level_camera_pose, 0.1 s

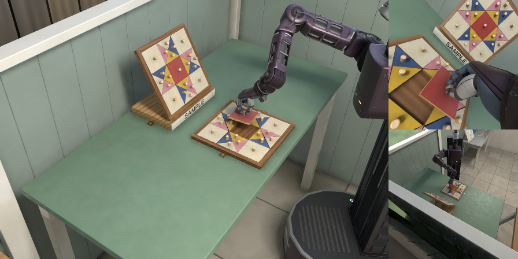R 205 937 1281, 0 100 0, -86 0 51, 5, tips 13 30 104, 20 48 105, 6 49 105, -8 35 50, -18 34 45. Base. Camera 1011, 0 63 78, 100 -1 0
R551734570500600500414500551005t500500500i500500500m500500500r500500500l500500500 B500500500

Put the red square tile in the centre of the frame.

R552736562500600500415500553000t500505498i499497499m500497499r500500501
